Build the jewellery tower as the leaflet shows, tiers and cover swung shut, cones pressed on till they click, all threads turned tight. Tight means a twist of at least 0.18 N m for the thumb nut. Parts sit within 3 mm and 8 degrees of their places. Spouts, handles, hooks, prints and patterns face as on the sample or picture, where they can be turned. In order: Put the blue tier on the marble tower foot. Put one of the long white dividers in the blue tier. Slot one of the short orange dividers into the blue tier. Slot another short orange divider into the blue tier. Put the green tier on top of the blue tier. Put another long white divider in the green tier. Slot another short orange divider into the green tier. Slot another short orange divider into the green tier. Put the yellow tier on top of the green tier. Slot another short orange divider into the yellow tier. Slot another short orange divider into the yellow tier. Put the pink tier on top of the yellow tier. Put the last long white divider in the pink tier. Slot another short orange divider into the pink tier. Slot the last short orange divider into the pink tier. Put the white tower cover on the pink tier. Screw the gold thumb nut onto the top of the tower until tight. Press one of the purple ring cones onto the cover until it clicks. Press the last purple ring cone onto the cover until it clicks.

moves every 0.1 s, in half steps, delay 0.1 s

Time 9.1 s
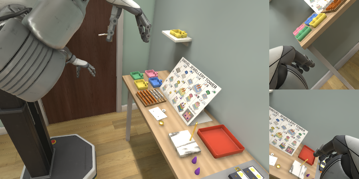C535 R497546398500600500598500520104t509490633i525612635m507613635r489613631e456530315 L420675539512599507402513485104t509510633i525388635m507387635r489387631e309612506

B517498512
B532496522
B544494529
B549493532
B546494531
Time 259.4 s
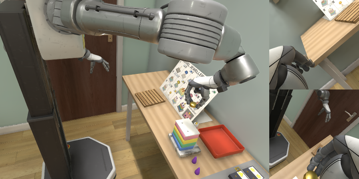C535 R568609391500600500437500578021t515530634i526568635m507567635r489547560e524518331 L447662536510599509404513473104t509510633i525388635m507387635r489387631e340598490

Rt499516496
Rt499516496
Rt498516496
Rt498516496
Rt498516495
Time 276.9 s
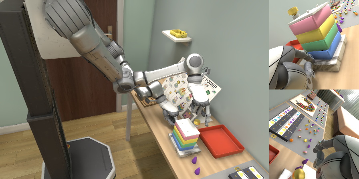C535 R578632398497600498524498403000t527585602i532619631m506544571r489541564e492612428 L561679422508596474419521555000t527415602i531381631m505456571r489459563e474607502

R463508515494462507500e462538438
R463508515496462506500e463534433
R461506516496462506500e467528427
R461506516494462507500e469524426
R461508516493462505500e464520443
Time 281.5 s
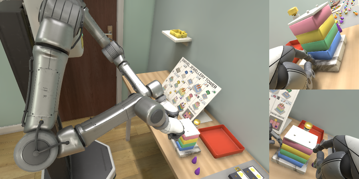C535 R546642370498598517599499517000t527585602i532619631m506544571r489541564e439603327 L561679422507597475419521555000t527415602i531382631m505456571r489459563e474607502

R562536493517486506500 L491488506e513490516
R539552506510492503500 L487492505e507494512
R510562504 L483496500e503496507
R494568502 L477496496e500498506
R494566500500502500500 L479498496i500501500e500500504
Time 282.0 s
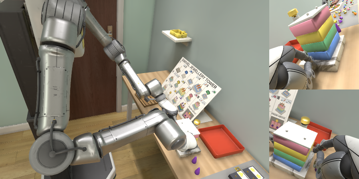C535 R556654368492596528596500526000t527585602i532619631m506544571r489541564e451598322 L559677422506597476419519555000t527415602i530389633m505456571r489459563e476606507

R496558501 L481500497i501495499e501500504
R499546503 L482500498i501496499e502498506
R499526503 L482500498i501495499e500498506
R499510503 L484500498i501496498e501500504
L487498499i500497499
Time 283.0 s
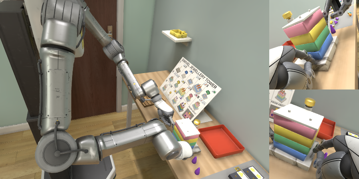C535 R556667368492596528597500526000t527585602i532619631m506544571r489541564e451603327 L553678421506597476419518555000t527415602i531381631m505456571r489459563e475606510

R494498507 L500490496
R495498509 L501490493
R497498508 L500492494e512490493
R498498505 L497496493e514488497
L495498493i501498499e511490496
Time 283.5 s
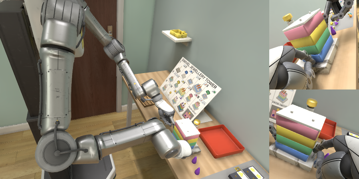C535 R555667370492596528597500526000t527585602i531619631m506544571r489541564e451604328 L554676419506597476419518555000t527415602i530383632m505456571r489459563e476605509

hold
Li502497499
hold
Ri500499500 Li503496498
R497498503
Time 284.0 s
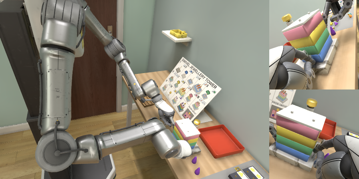C535 R556667370492596528597500525000t527585602i531619631m506544571r489541564e451604328 L554676419506597476419519555000t527415602i530383632m505456571r489459563e477605509

Li503495498
R497498503 Li502496499e510492498
hold
R497498503 Li502495498
Ri501500500
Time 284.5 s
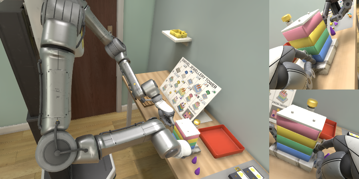C535 R555667370492596528597500525000t527585602i530618631m506544571r489541564e451604328 L554676419506597476419518555000t527415602i531383632m505456571r489459563e478604510

hold
hold
R500482496 L500498506i501494498
R500462489 L505498513
R501432491 L516496513
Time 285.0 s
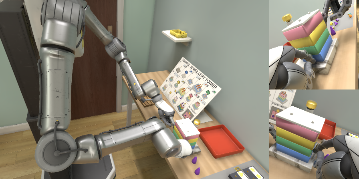C535 R556664369492596528597500525000t527585602i531618631m506544571r489541564e451604327 L554676419506597476419518555000t527415602i532380631m505456571r489459563e478604510

R501406497 L524498512i500497498
R502394506497498499500 L528498510i500498499e525476488
R510398513496496500500 L524500507i500501500e527474487
R532420537490492497500 L517504506i499503501
R557444561485486495500 L505512502i499503501
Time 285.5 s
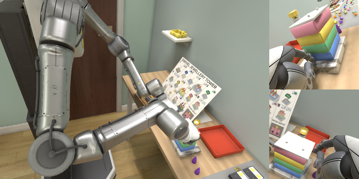C535 R558641370493596525596500527000t527585602i531618631m506544571r489541564e453596320 L561677422506597476419519555000t527415602i532378630m505456571r489459563e483599509

R569460576480482493500 L501518502i499503501
R570466580479482491500 L499516503
R568468578479482491500 L496510501
R564470574481482490500
R552476559486486493500 L496506501503500501500
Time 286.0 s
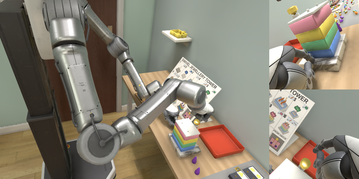C535 R577631389497600506591500542000t527585602i531618631m506544571r489541564e480595327 L561679422507597475419520555000t527415602i532379630m505456571r489459563e482600506

R535484540491490493500 Li499503502
R518490523 Li499504502
R506494509499498498500
R499496503 Li498505502
hold
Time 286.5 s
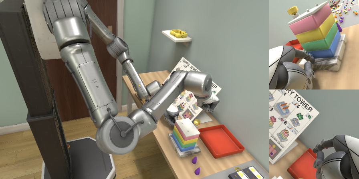C535 R584628396500600500588500548000t527585602i531618631m506544571r489541564e492595333 L561679422508596475419521555000t527415602i532379630m505456571r489459563e481601506

R499498503499500498500 Li498506503
hold
R498498501 Li498507503
Re505492496
Re515460473 Li498507502
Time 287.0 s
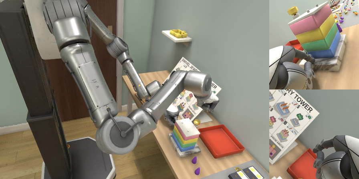C535 R584628397500600500588500548000t527585602i531618631m506544571r489541564e492595333 L561679422508596475419521555000t527415602i532380631m505456571r489459563e481601506

Re526426453
R498498501e534406450 Li498506502
Re535404458 Li498507502
Re536404466
Re536410477 Li498507503
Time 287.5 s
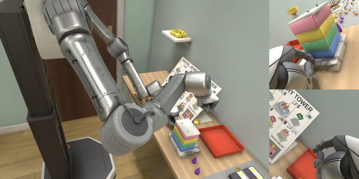C535 R584628397501600499588500548000t527585602i531618631m506544571r489541564e498576323 L561679422508596475419521555000t527415602i531380630m505456571r489459563e481601506

Re535412484 Li498508503
Re534418493
Re532426498
Re529434503 Li498508503
Re528436506
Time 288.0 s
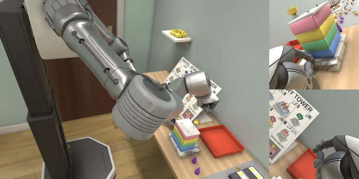C535 R584628397501600499588500548000t527585602i531618631m506544571r489541564e507554319 L561679421508596475419521555000t527415602i531380630m505456571r489459563e481601506

Re528442510 Li498509503
Re527446513
Re525448514
hold
hold
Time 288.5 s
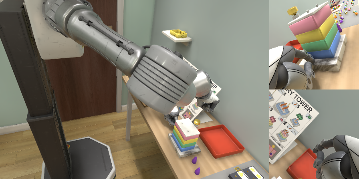C535 R584628396501600500588500548000t527585602i531618631m506544571r489541564e513539321 L561679421508596475419521555000t527415602i531381631m505456571r489459563e481601506

Li498509503
hold
R498498501 Li498510503
hold
Rt498492509i499499501m500498504 Li498510504
Rt492465529i497497503m500501526r500500501
Rt486435534i495495503m500524554r500501504
Rt485420523i495495503m501556559r500501505
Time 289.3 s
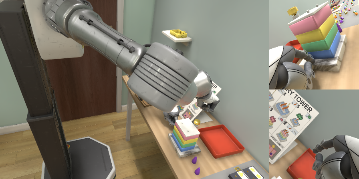C535 R584628396500600500588500548000t525577612i530618632m505541577r489541564e514538321 L562679421508596475419521555000t527415602i531381631m505456571r489459563e481601506

Rt490443507m501566538r500501505 Li498509503
Rt494463496m501548512r500502504
Rm501523500r500502503
hold
Rt500501500i500496501m500497500
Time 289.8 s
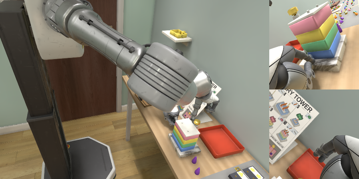C535 R584628396500600500588500548102t509493634i526613635m506610636r489543571e514538321 L561679421508596475419521555000t527415602i531381631m505456571r489459563e481601506

Rt501507501i500492501m500492500
R498498501501496502500t502510501i500490501m500489500
R498498501501478502500t502511500i500490500m500489500 Li498509502
R498498501500460500500t502509500i500490500m500489500
R497500503500450500500t502509500i500490500m500489500e525452520 Le508492488
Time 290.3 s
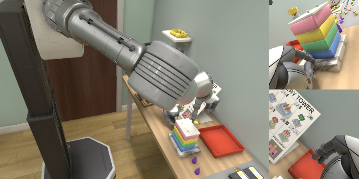C535 R584628396500600500584500554084t510501634i525602636m507601635r489544571e514536321 L561679421508596475419521555000t527415602i531381631m505456571r489459563e481601506

R497500503500444500500t502510500i500490500m500489500
R497496503500448500500t502510500i500490500m500489500e549422552 Li498510503
R500496500500462500500t502510500i500490500m500489500e549428558
R505496496497474499500t502510500i500490500m500495500e525468531
R499498498497476499500t500503500i500495500m500495500e507510506 Li497511504
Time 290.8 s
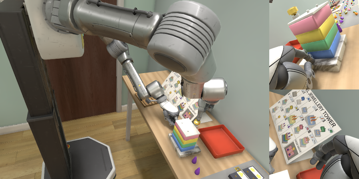C535 R584629397500600500553500585053t513516634i525586636m507584635r489544571e523520330 L562679421508596475419521555000t527415602i531381630m505456571r489459563e481601506

R487500505499474503500t500502500i500496500
R491496504499474503500i500497500m500499500
R495498504498462501500t501511498i500492498m500495498r500500498e498546494 L495508504
R497500503498444501500t500502500i500500499m500499500r500499500
R496498501501430502500i500502500r500500501 Li499511504
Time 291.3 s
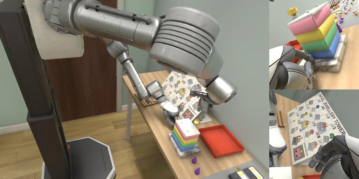C535 R584628396501600499529501596039t514522634i525577636m507579635r489544571e523526329 L561679421508596475419521555000t527415602i530381631m505456571r489459563e481601506

R497496503501422502500t499497501m500502501r500500501
R496498501500414500500
R498500501498408501500e548542567
R498500501498404501500
R498498501498400501500e551528585 Li498510503
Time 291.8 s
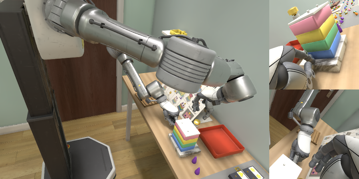C535 R583628397501600501457500590039t514523634i525579635m507578635r489543571e529539338 L562679421508596475419521555000t527415602i531381631m505456571r489459563e481601506

R497500499497398499500
R499498498496398500500e543512586
R499498498496396500500e537502582
R499498498496396500500
R499498498495400498500
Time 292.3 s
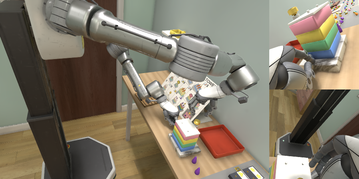C535 R583628397500600502402500519039t514523634i525579635m507579635r489543571e540542357 L562679421508596474419521555000t527415602i531381631m505456571r489459563e481601506

R499498498497404497500e514496535 Li497510503
R499498498497422497500
R500498500496450500500
R500498500497476499500
R498498501497490499500
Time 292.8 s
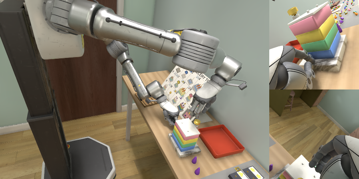C535 R583628396500600501415500448039t514523634i525579635m507579635r489543571e543541363 L561679421508596475419521555000t527415602i531381631m505456571r489459563e481601506

hold
hold
R498502501 Li498510503
R498516501
R498530501
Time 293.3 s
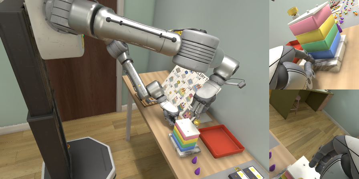C535 R583628396500600500417500444039t514523634i525579635m507579635r489543571e543542364 L562679421508596475419521555000t527415602i531381631m505456571r489459563e481601506

R498540501
R498542501
R498536501
R498528501 Li499510503
R498514501
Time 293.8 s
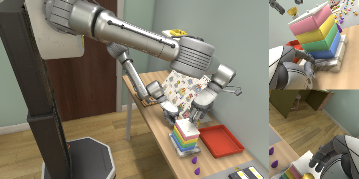C535 R583638396500600500417500444039t514523634i525579635m507579635r489543571e543548367 L562679421508596475419521555000t527415602i531381631m505456571r489459563e481601506

hold
hold
hold
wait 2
R498498501500504500500 Li498510504
R496498501500514500500
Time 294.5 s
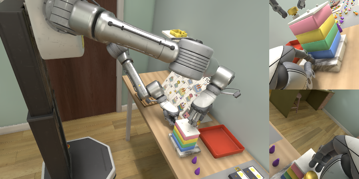C535 R583640396500600500417500444039t514523634i525579635m507579635r489543571e543549367 L562679421508596475419521555000t527415602i532381631m505456571r489459563e481601506

R496498501500526500500e501502508 Li497511504
R498498501500540500500
R498498501500548500500 Li497510503
R496500501500540500500
R498498501500524500500
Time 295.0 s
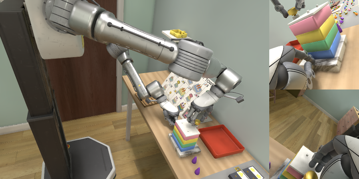C535 R583641396500600500404500473039t514523634i525579635m507579635r489543571e542550367 L562679421508596474419521555000t527415602i531381631m505456571r489459563e481601505

hold
hold
hold
Rt501505500i500496500m500496500 Li498510503
Rt501506500i500493500m500493500
Rt501506500i500495500m500495500
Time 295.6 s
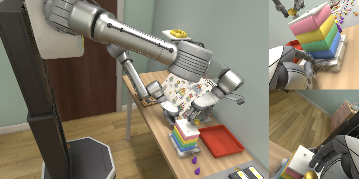C535 R583641396500600500402500480038t514524634i525578636m507578635r489543571e542550366 L562679421508596474419521555000t527415602i531381631m505456571r489459563e481601505

Rt501505500i500495500m500495500
Rt500501500i500495500m500495500
Rt501510497i500495498m500495498r500500499
R496498501t502524492i499490496m500490495r500500497
Rt503529490i498489496m499489495
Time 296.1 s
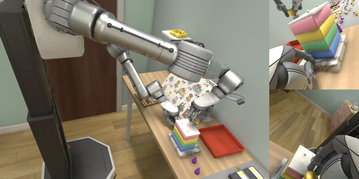C535 R583641396500600500402500479024t515529634i525569635m507570635r489543571e542550366 L562679421508596475419521555000t527415602i531381631m505456571r489459563e481601505

R496498501t503531488i498488496m499488495r500500497
Rt504535485i498485495m499485493r500500497
Rt503533486m500486494r500500497
Rt503532487i498486495m500487494r500500497
R494496502500512500500t502529488i498487496m500488495r500501497
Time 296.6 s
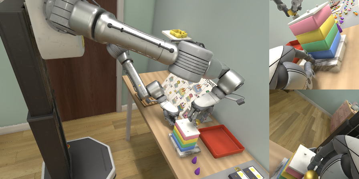C535 R584641396500600500402500479020t516532633i526568634m506568634r489544566e542551366 L562679421508596474420521555000t527415602i531382631m505456571r489459563e481601506

R494496502500534500500t502526490i498489497m500490496r500501497 Li498510502
R494496502500560500500t501524491i498490497m500491496r500501497e494500485
R494498500500584500500t501521493i498491498m500492497
R494498502502600499500t501520493i498492497m500493497r500501498 Li498511503
R496496501502606499500t501519494i498493498m500494498e473492433
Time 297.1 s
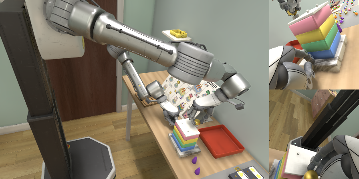C535 R584641396500600499402500520020t516532634i526568634m506569634r489545562e540550362 L562679421508596475419521555000t527415602i531381630m505456571r489459563e481601506

R496498501502606499500t500518495r500502499
R497498503502604499500t501520493m500493497
R497496503502602499500t501523492i499490497m500491496e460474426 Li498512504
R497496503502598499500t501523492
R497498503502592499500t501526490i498489496m500490496
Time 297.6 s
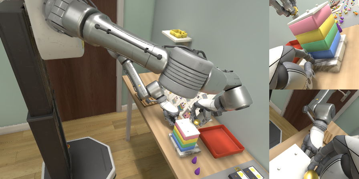C535 R583641396500600499459501591021t516532634i525569635m507569634r489547560e531545341 L562679421508596475419521555000t527415602i531382630m505456571r489459563e481601506

R497498503502584499500t501526490e476460462 Li498512504
R499496503501572497500t501526490 Li498512504
R500496504501558497500t501527490
R501498504501548497500t501527490i498488497m499489496 L495508504i498511504
R500498504500540500500t501527490m499490496e510460513
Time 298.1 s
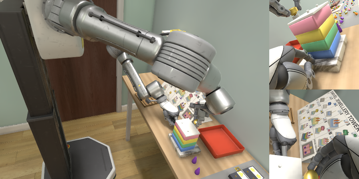C535 R583641396499600499528501596020t516532633i525569634m507569634r489547560e525534332 L562679421508596475419521555000t527415602i531381631m505456571r489459563e481601505

R498498505500530500500t501526490e487510484 Le512494491
R500498504502524499500t501524491i498490496m500491496e466550462 Li499511504
R499496503501522497500t501523492i499492497m500493497
R498496501501522497500t500522493i499493498m500494498
R499498503499522498500t500517495i499494499m500496499
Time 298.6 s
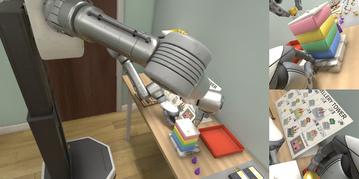C535 R583641396499600500554501584020t515532634i525568634m506568634r489547560e521536328 L562679421508596475419521555000t527415602i531382632m505456571r489459563e481601506

R499498503499522498500t499514496i499495499m500496499 Li498510503
R499498503500528500500t499516495m500495498 Li498509503
R497500503500554500500t500518494i499493498m500494498
R498498501500580500500t499517495i499494498m500495498
R498498501499596498500t500520493i498492497m500493497
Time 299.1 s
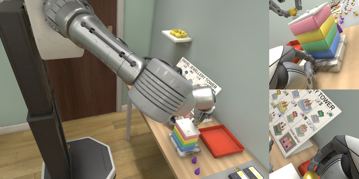C535 R584641397499600499576501565021t515531634i526568635m507569634r489547560e513549322 L562679421508596474419521555000t527415602i531382632m505456571r489459563e481601506

R498498501499602498500t500523492i498490497m500491496e490582523
R500498500499604498500t500523492
R500498500497606499500t501527491i498487496m500488496 Li499509503
R498498501498606501500t501528490e531572572 Li499509503
R498498501498606501500t501527490e539558581 Li499509503
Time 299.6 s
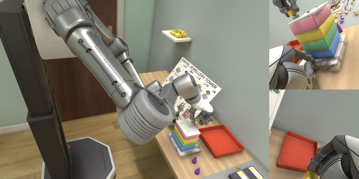C535 R584641396500600502598501478020t516532634i526568635m507568634r489547560e510571329 L562679422508596474419521555000t527415602i531381631m505456571r489459563e481601506

R498498501496604501500t501526491i498489497m499490496e542550589
R498498501496604501500t500523492i498490497m499491497
R496498501497600503500t500521493i498492497m499492497e531548595 Li498509503
R496498501497590503500t500519494i498493498m500494498e548498571
R496498501497564503500t499517495i499494498e553460541
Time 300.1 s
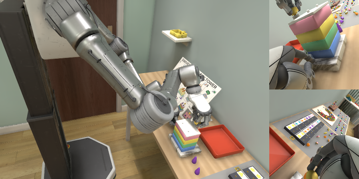C535 R584641396501600502538501408020t515531634i526568635m506568635r489547560e518586350 L562679421508596475419521555000t527415602i532380631m505456571r489459563e481601505

R496496500497538503500t499516495i499493498m500494498e540458521
R496496500499516503500t499517495i499492498 Li497510503
Rt499518495
Rt499519494m500493497
Rt499513496i498495498m500495498 Li497511503
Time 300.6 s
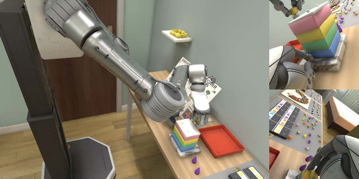C535 R584641396500600500506500400021t515531634i526568635m507569635r489547560e525579355 L562679421508596475419521555000t527415602i531380631m505456571r489459563e481601505

Rt499510498i499496499m500497499
R498498501t500503500i500499500m500499500 Li497511503
Rt500499500i501500500m499500500 Li497512503
R499498498i500501500m500501500
R499498498500496500500 Li498512504
R500498500500476500500t500500499i500502500m500502500 Li498513504
R500498500500450500500t500499499i500504500m500504500
R500498500500422500500t499494500i500507500m500507500r500498503e490460442
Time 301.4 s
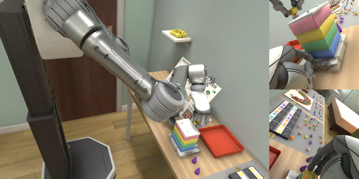C535 R584641396500600500514500401026t515528634i526570635m506570635r489547560e525578353 L562679421508596475419521556000t527415602i531381630m505456571r489459563e481601505

R498498501502400499500t499494500i500507500m500507500r500497507 Li497513504
R498496501502390499500t499494500r500497507
R496498501502388499500t500499500r500499506e469438422
R497498503502390499500r500500504 Li497513504
R497498503502390499500i499501500r500500503
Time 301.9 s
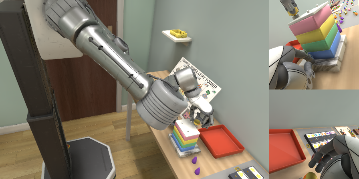C535 R584641396499600500585500447040t514521634i526578635m506578635r489544568e520566335 L562679421508596475419521555000t527415602i531382631m505456571r489459563e481601506

R496498501502388499500e472432445
R498496501503388501500r500500501 Li497512504
R498496501503394501500
R497496503504400500500 Li498511504
R499496503504420500500
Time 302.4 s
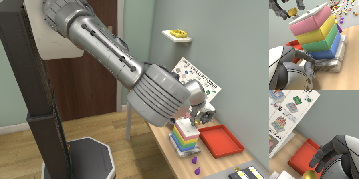C535 R584641396499600498590502543040t514522634i525579635m506578635r489544571e514549323 L561679421508596474420521555000t527415602i531383631m505456571r489459563e481601506

R501494502503442501500 Li498510503
R499496503502450499500 Li497510503
R499498503502454499500
R500496500500456500500
R502494499500458500500e565430593 Li497509503
